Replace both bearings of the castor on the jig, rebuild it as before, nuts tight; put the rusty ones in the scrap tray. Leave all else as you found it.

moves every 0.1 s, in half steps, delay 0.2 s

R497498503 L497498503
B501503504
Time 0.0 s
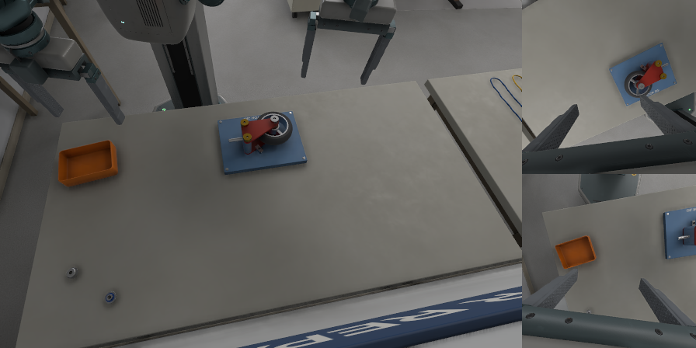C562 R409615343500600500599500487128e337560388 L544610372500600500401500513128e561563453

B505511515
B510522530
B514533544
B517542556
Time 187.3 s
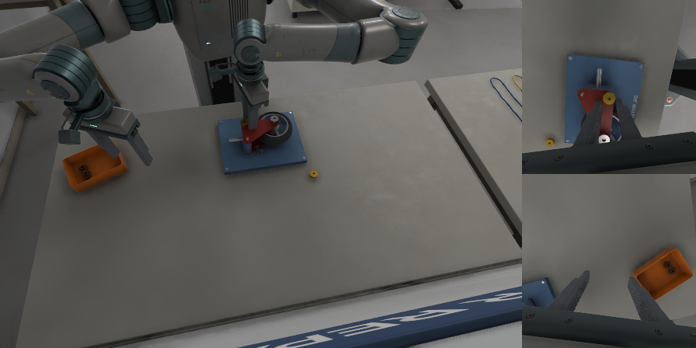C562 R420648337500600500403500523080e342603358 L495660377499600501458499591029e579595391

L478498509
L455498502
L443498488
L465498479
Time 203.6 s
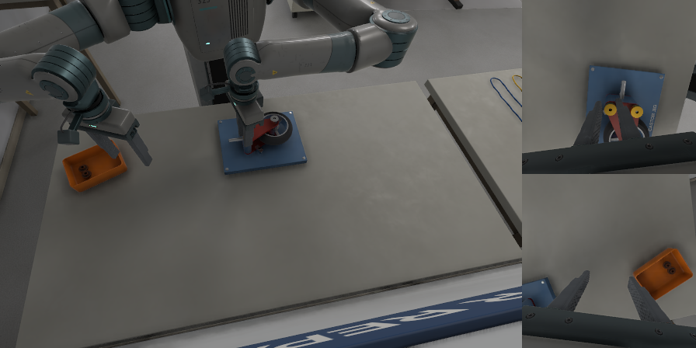C562 R420648337501600500403501523080e342603359 L494660362499600501457499590029e575595388

L427498481
L445498471
L485498478
L543498501
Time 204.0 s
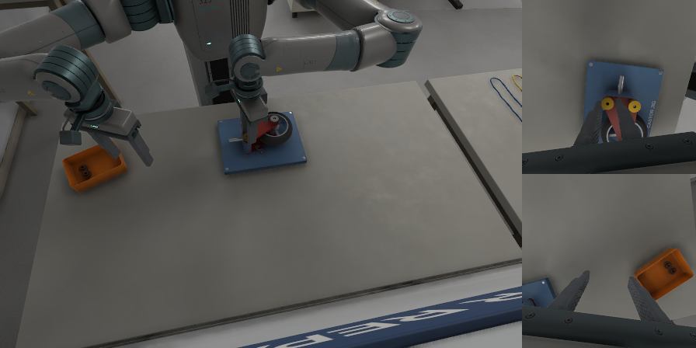C562 R421648336500600500403500523080e342603359 L492660363500600500457500590029e573595388

L574498523
L559498533
L517498526
L459498503e463490482
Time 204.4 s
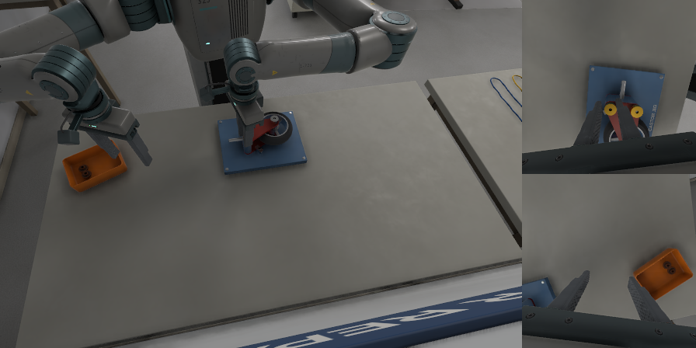C562 R420648337501600500403501523080e342603359 L494660362500600501457499590029e575596388

L427500481
L445498471
L486498479
L543498501
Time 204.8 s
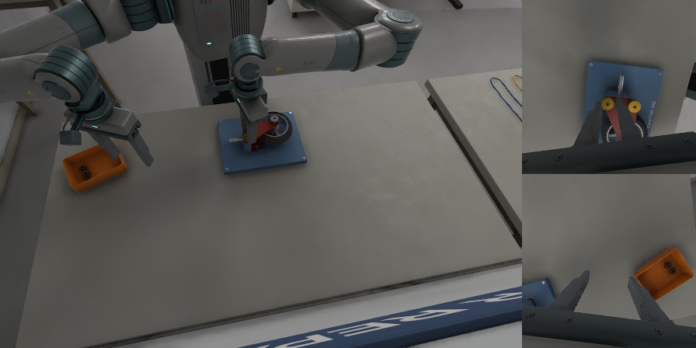C562 R421648336500600500403500523080e342603359 L492660363500600500457500590028e573595388

L574498523
L551498531
L508498521
L458498502
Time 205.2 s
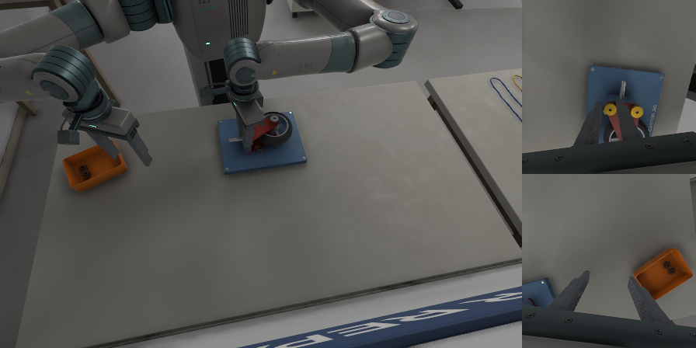C562 R420648337501600500403501523080e342603359 L494660362499600501457499590029e575596388

L439498487
L464498480
L499498486
L540498501
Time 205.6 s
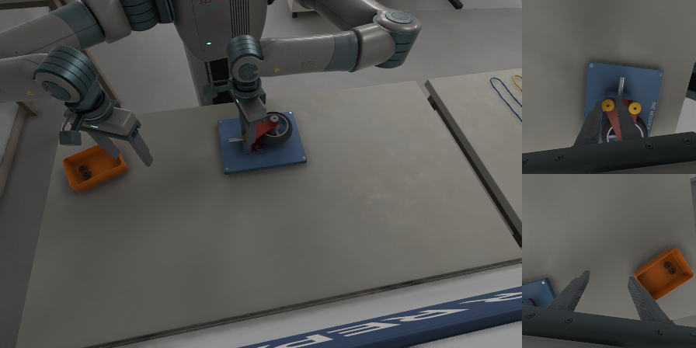C562 R421648336500600500403500523080e342603359 L492660363500600500457500590028e573595387

L560498515
L556498516
hold
hold
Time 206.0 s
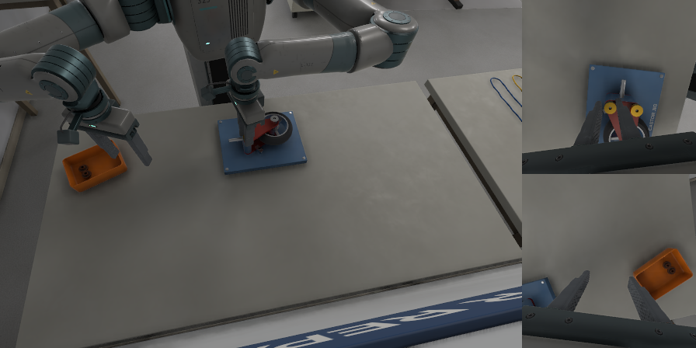C562 R420648337501600500403501523080e342603359 L494660362499600500457499590028e575596388

hold
hold
L489500506
L472500512
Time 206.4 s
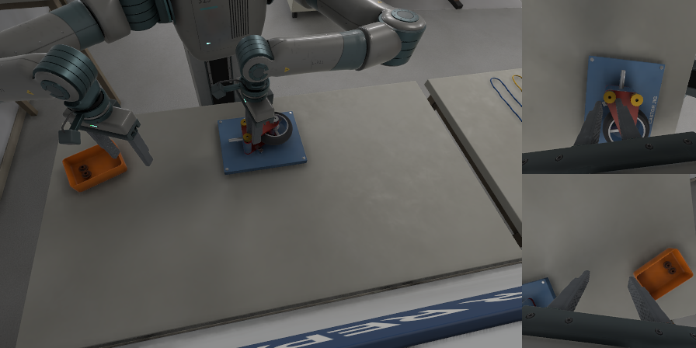C562 R421648336500600500403500523080e342603358 L498660364499600501457499590028e579596390

L449498502e455492478
L443498488e445494474
L464498480e464498483
L499498483e499506499
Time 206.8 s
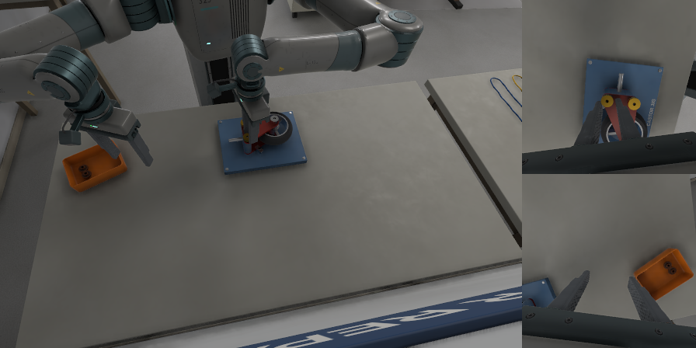C562 R421648336500600500403500523080e342603359 L495660364500600500457500590028e575596389

L537498499e536502517
L557498515e550504525
L536498514
L503500506
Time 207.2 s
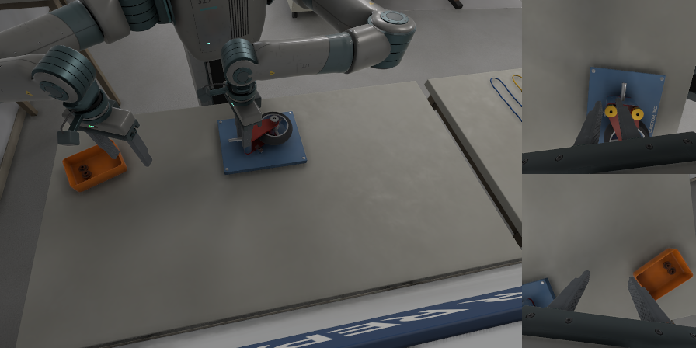C562 R420648336501600500403501523080e342603359 L491660361500600501457499590028e573595387

L484500499
L483500498
hold
hold
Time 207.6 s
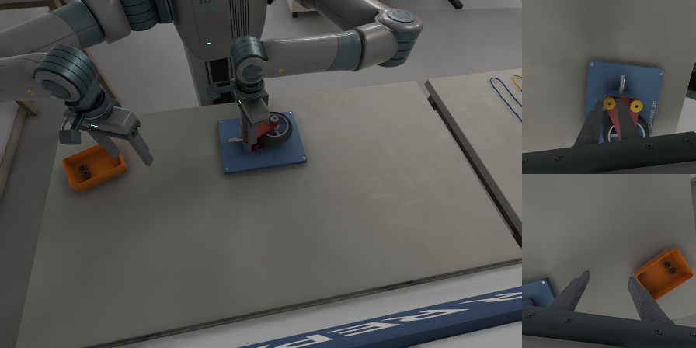C562 R421647336500600500403500523080e342603358 L494660363499600500457499590028e575595389

hold
L503498503500500500472
hold
L501498501
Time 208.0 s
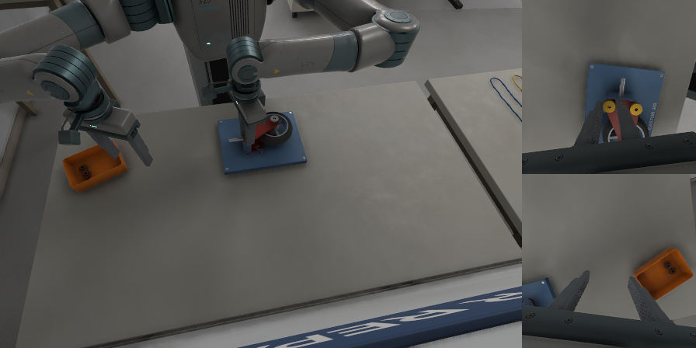C562 R421648336500600500403500523080e342603359 L493660362500600500457500590028e574595388

hold
L501498501500524500500
L501498501500570500500
L501498501500612500500
